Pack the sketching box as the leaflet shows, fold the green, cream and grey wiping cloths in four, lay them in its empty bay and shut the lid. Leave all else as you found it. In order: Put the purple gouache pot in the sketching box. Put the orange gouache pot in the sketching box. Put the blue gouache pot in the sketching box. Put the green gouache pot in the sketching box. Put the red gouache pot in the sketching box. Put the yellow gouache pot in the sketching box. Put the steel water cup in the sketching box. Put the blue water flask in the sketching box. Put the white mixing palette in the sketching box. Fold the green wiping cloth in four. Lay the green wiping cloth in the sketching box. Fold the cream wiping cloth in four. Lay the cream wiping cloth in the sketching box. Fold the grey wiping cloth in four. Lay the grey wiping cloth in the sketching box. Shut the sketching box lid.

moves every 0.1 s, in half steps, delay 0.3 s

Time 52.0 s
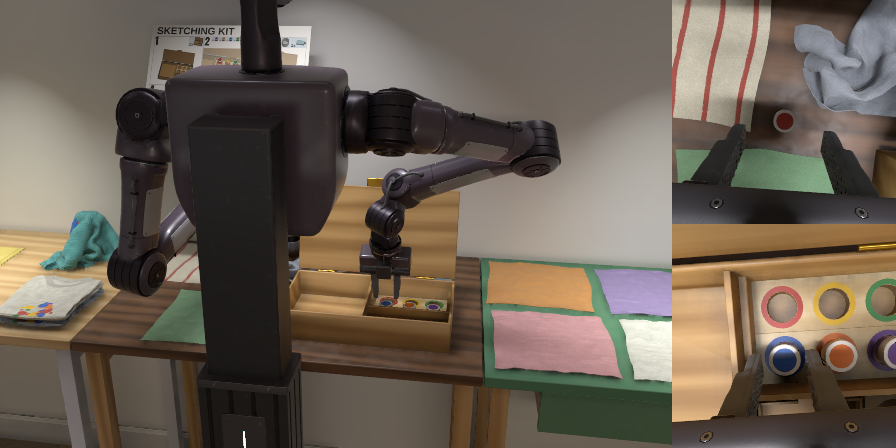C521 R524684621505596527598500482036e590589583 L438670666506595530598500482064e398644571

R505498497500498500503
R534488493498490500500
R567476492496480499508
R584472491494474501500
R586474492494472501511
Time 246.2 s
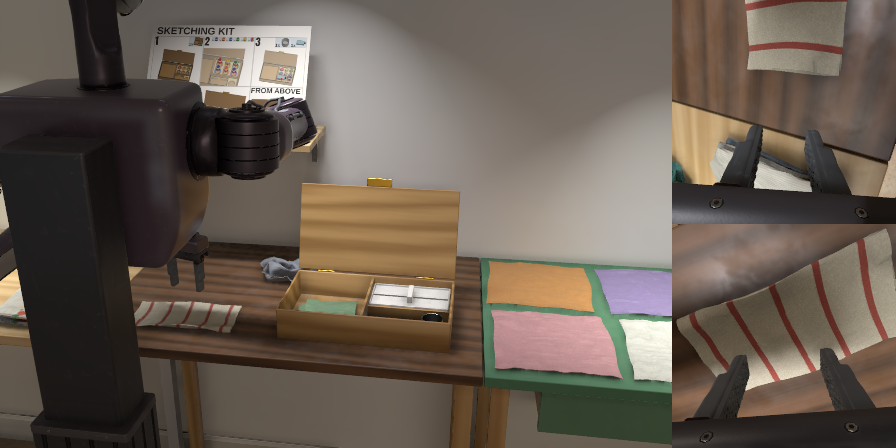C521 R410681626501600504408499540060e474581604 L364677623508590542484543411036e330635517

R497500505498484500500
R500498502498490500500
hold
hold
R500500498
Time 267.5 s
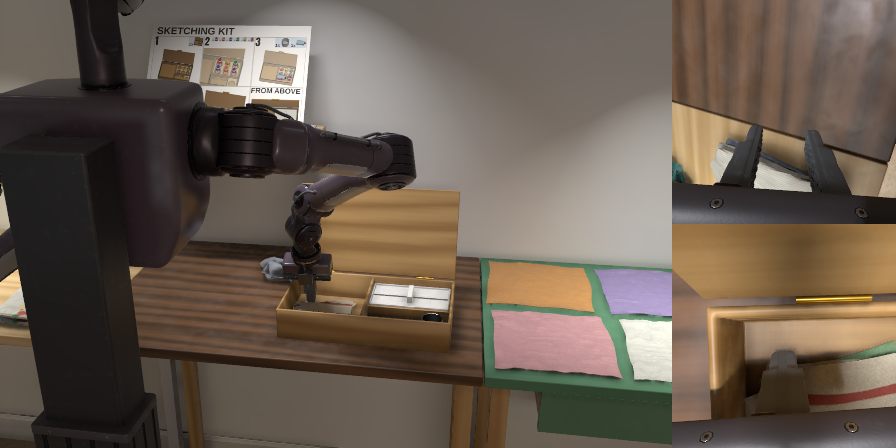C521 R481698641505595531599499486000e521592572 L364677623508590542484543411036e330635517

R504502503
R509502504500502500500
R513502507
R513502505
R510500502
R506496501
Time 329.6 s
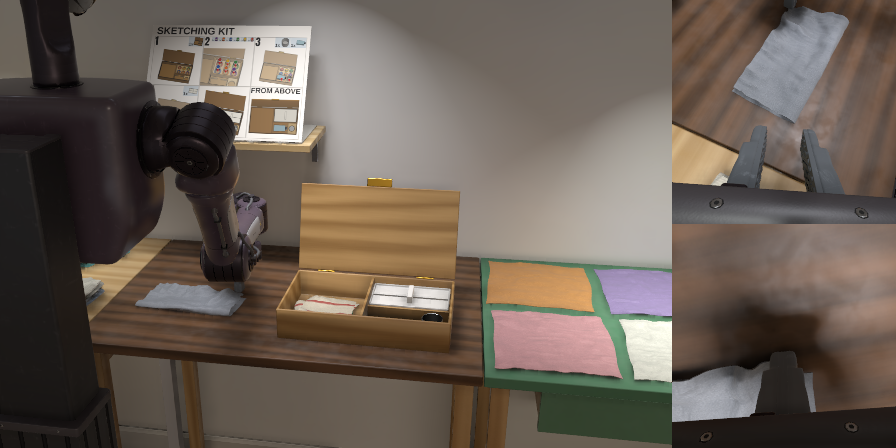C521 R435698656500600500596500472003e443638569 L359667643566574511516500401029e264588585

hold
hold
hold
R489492494500502500509
R476486489500502500525
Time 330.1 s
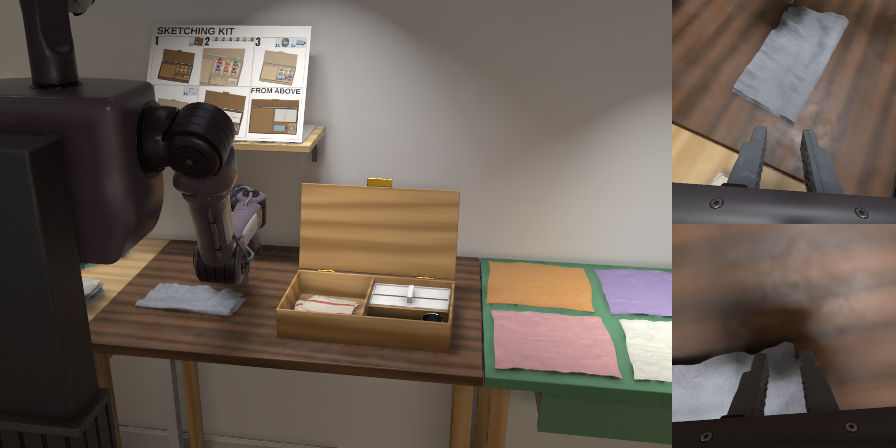C521 R435693655500600500596500472026e440638568 L359667643566574511516500401029e264588585

R463484484
R457484481500502500500
R472488486
R491496494e497502495
Re503504495
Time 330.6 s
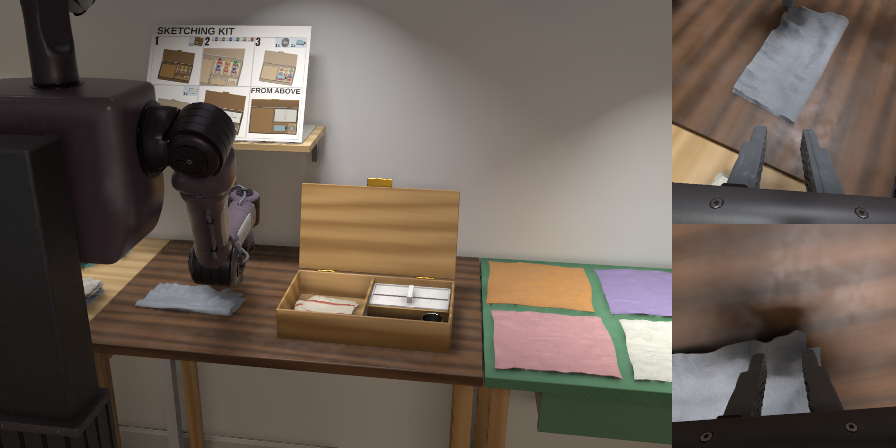C521 R430691653500600500596500471037e437639567 L359667643566574511516500401029e264588585

R502500498500500500511
R487498493
R462496486e495504487
R447498481e491504484
R445504478
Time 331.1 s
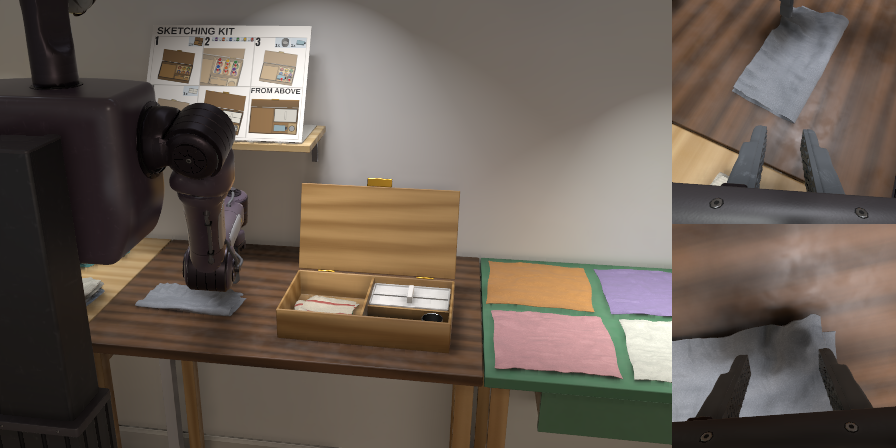C521 R426690652500600500595500470062e436640564 L359667643566574511516500401029e264589585

R449512481
R452518484
R464530486
R480546490
R493544494
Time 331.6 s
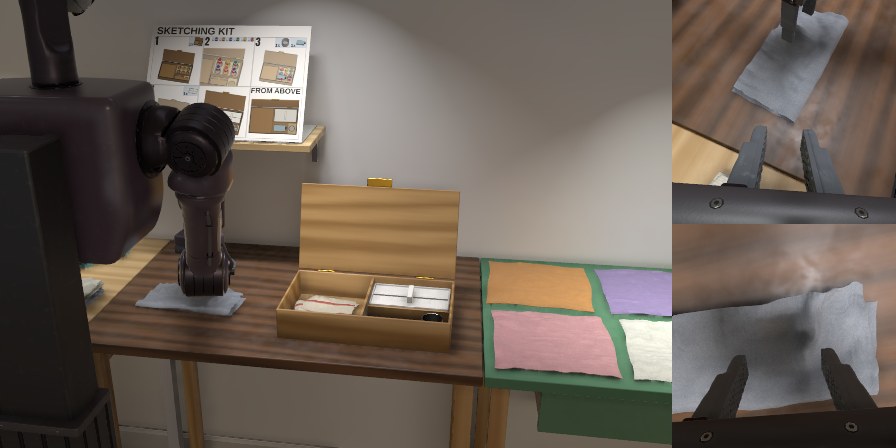C521 R413691648500600500595500470062e434641561 L359667643566574511516500401029e264588585

R498526498
R500514498
R502510498
hold
hold
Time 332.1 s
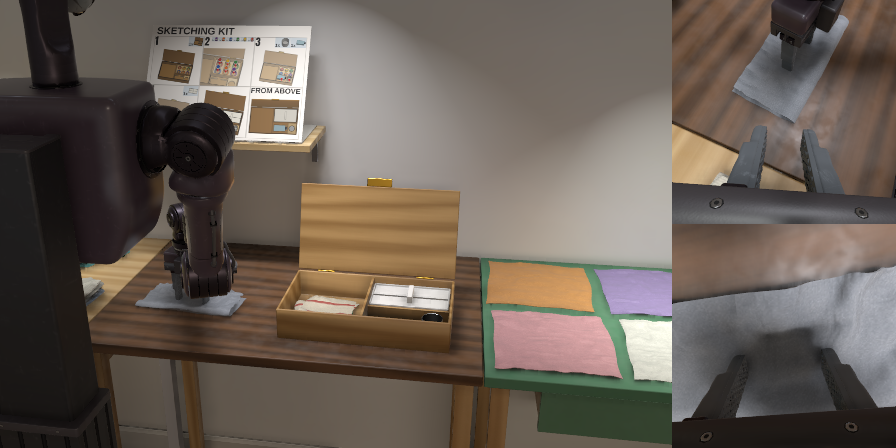C521 R408700646500600500595500470062e435641560 L359667643566574511516500401029e264588585

hold
R500508498500500500495
hold
R503508496
hold
hold
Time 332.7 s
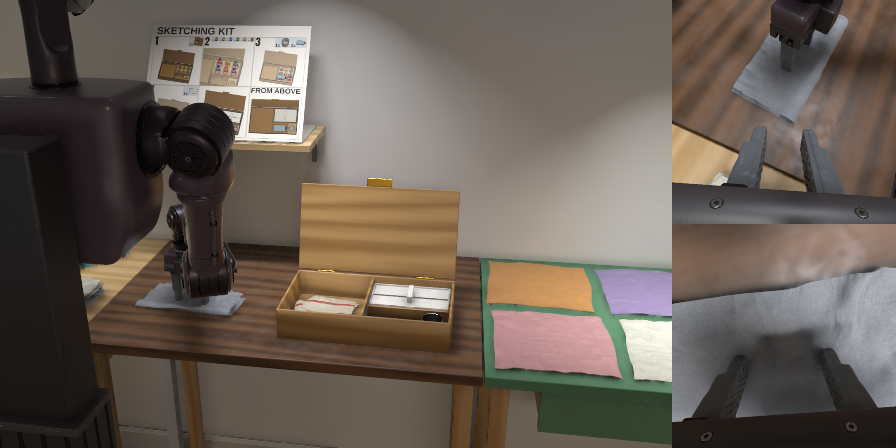C521 R408701646500600500595500470062e435641561 L359667643566574511516500401029e264589585

hold
R503508496500500500494
hold
R503508496500500500495
hold
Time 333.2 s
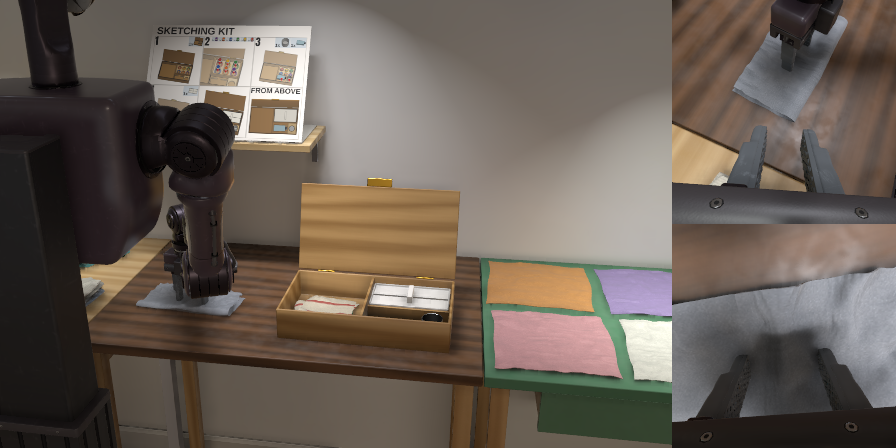C521 R408701646500600500595500470057e435641561 L359667643566574511516500401029e264589585

R503508496498500500494
hold
R503508495500500502495
hold
R503508495500500500494
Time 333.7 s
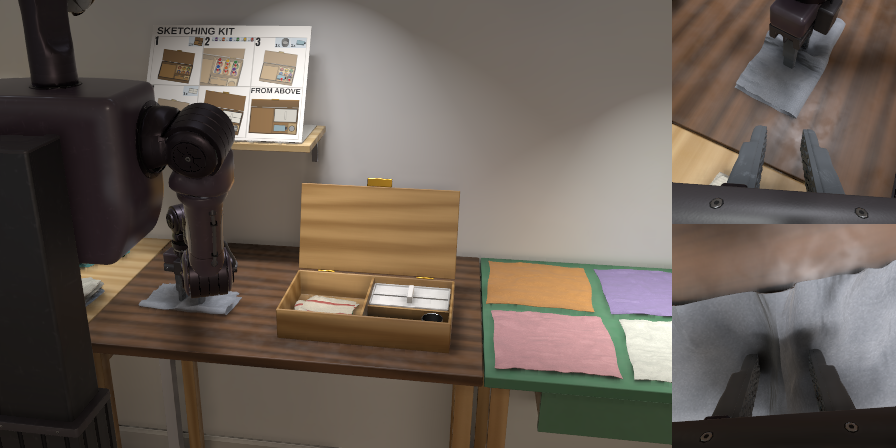C521 R407701646500600500595500470041e435641561 L359667643566574511516500401029e264589585

hold
R501508494500500500495
hold
R503508496498500500494
hold
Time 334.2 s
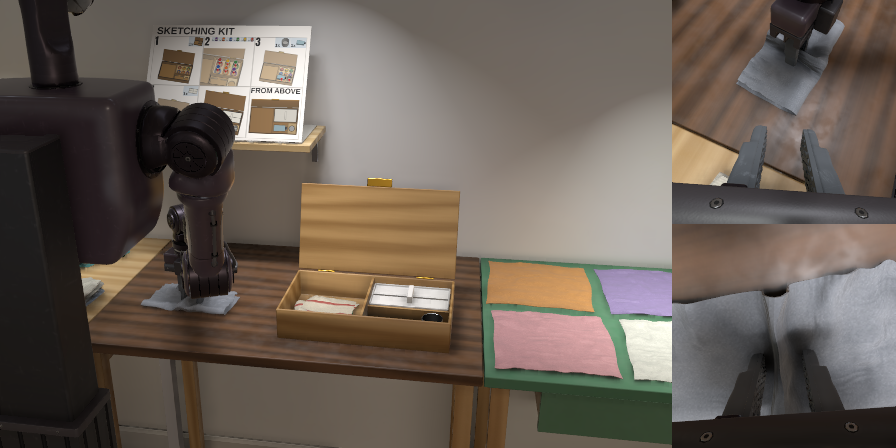C521 R408701646500600501595500470027e435641561 L359667643566574511516500401029e264589585

R501508494500500500494
L502500498
R503508495500500502495
hold
R503508495498500500496
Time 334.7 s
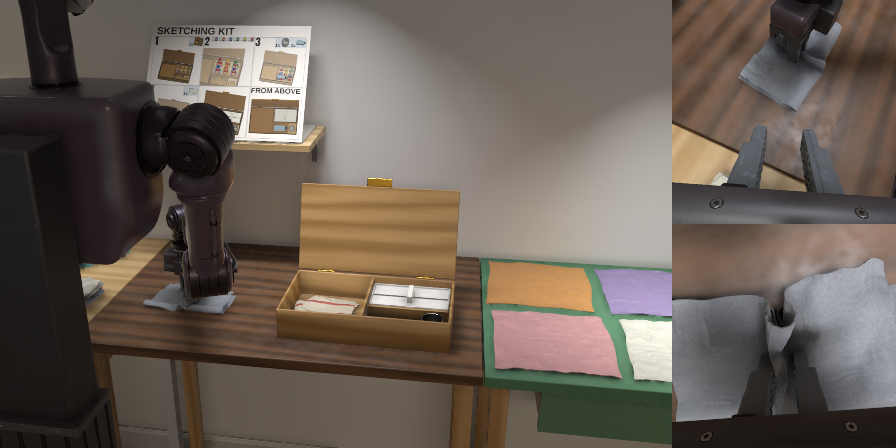C521 R407701646500600501595500470016e435641561 L359667643566574511516500401029e264589585

hold
R503508496
hold
hold
hold
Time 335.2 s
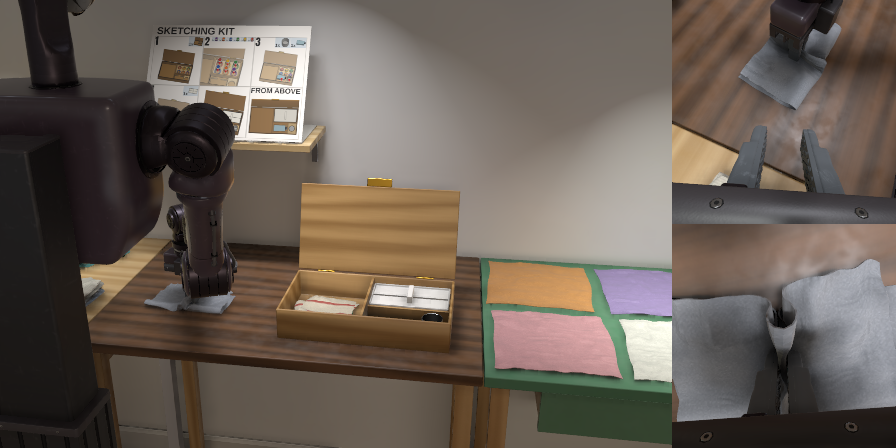C521 R407701646500600500595500470006e435641561 L359668643566574511516500401029e264589585

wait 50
R503494495
R503478495
R502454498502502500495
R500440498
R501436496504504499500
R503436496506506499500
R505438497506506499500e503502496
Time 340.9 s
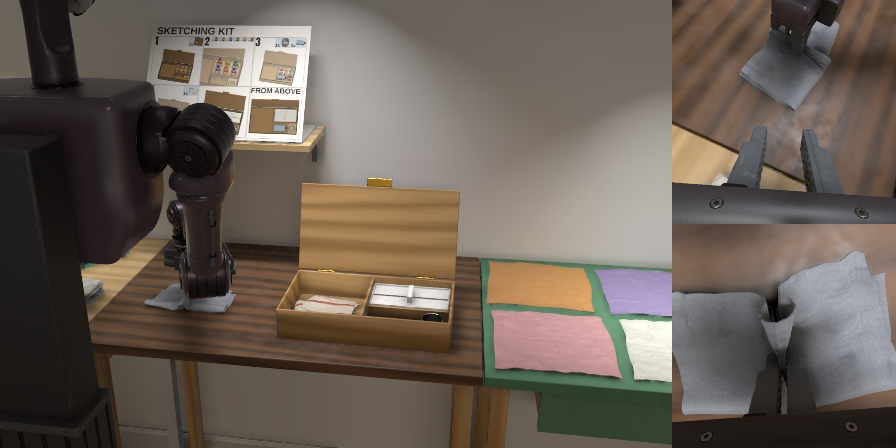C521 R408696646500600500595500469005e434642560 L359668643566574511516500401029e264589585

R506440499506508499500e506502499
R507446495508516500500e504502499
R511452496510524502500
R515458495510530502500
R522462492510532502500
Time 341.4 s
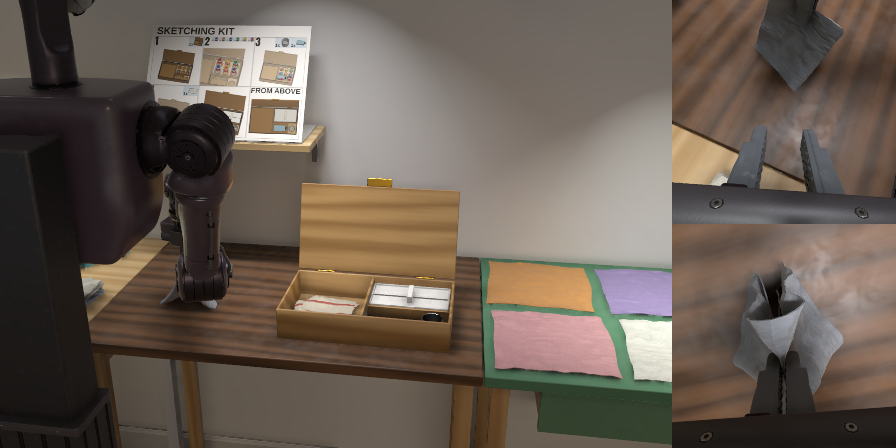C521 R408679646501600506593501464003e433642558 L359668643566574511516500401029e264589585

R526464491509532504500
R528468492509532504500
R530470492510532502500
R532472493510532502500
R530476492509532504500
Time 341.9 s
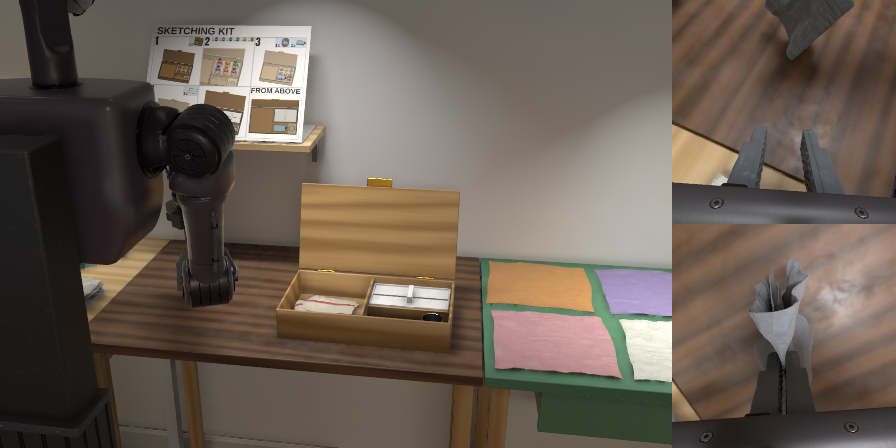C521 R413667645501599515580508441003e436644555 L359668643566574511516500401029e264589585

R528480494509532504500
R526482493509532506500
R524482493507532508500
R522484494505532507500
R520484494505532507500
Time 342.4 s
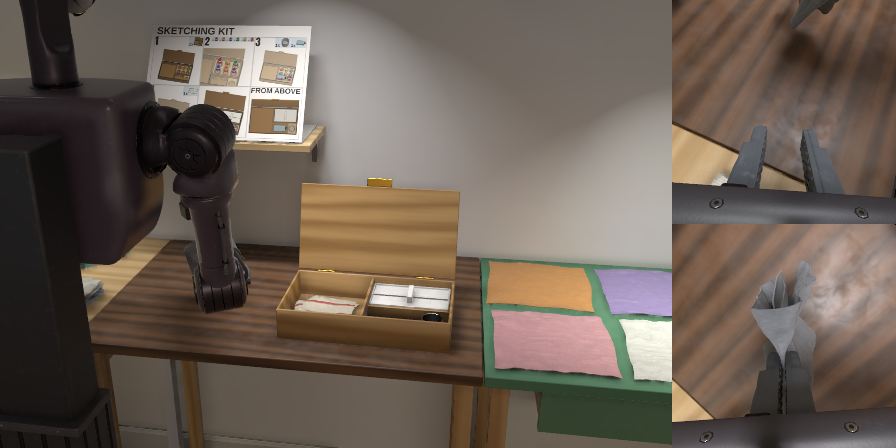C521 R421660643504597523558516421003e443645552 L359668643566574511516500401029e264589585

R522486494504532509500
R522486494504532509500e501500496
R520486494504532509500
R518488494505530507500
R520490494505532507500
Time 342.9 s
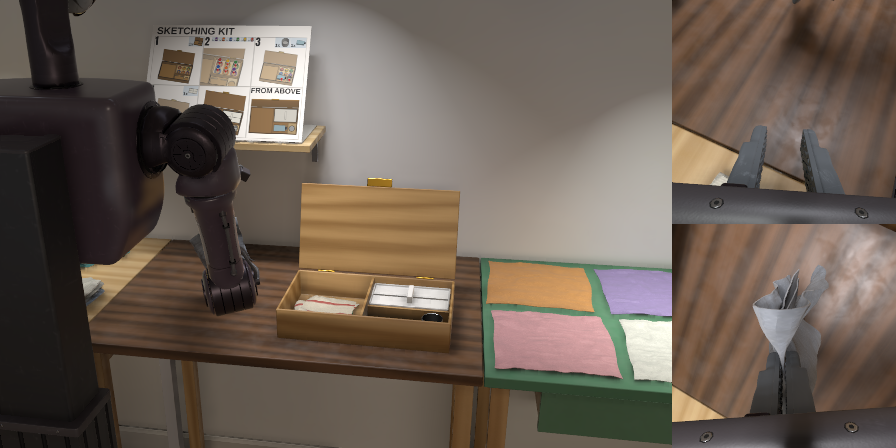C521 R426656642504596526530524408003e447645550 L359668643566574511516500401029e264589585

R520492494504532509500
R517494495504528509500
R515496497505524507500
R513496497503520505500
R509498496502514502500
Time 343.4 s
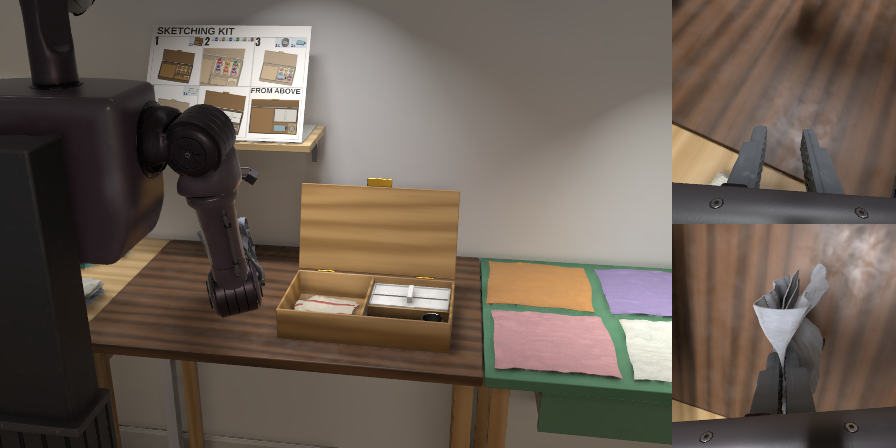C521 R431653641505596529502529404003e449645549 L359668643566574511516500401029e264589585

hold
R502500498502502500500
hold
hold
hold
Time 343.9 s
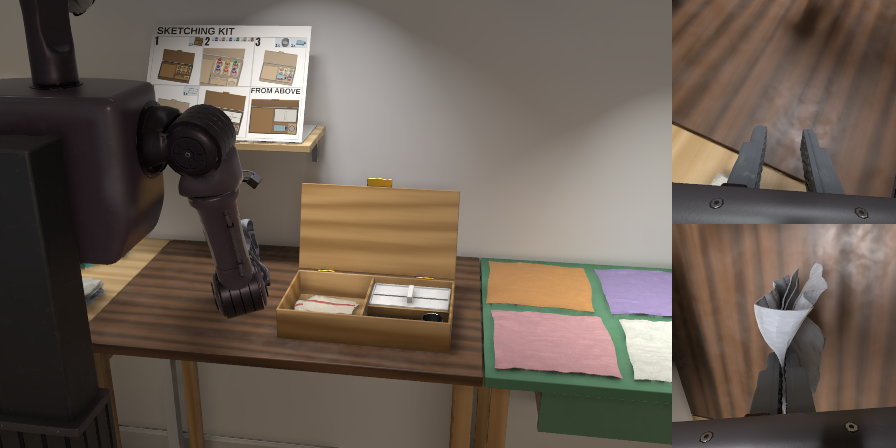C521 R434653641506595530483531406003e452644548 L359668643566574511516500401029e264589585

hold
hold
R503500496
hold
hold
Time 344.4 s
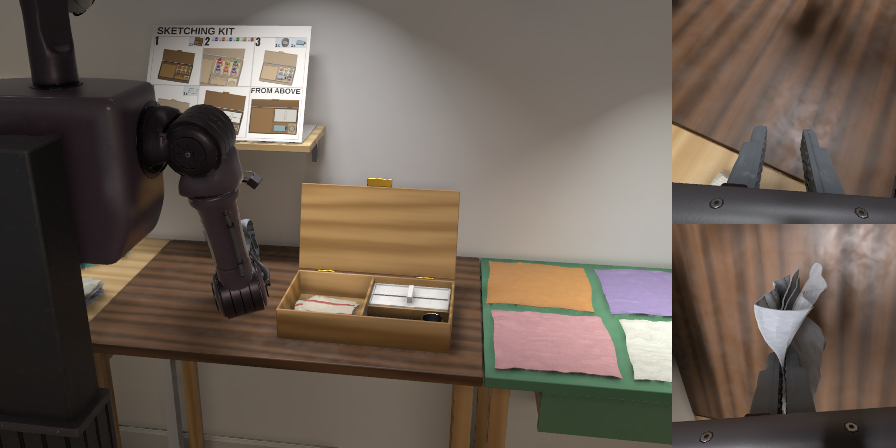C521 R434653641506595531483531407003e452644548 L359668643566574511516500401029e264589585

hold
B500497500
B500488500
B500475500
B500461500
B500451500
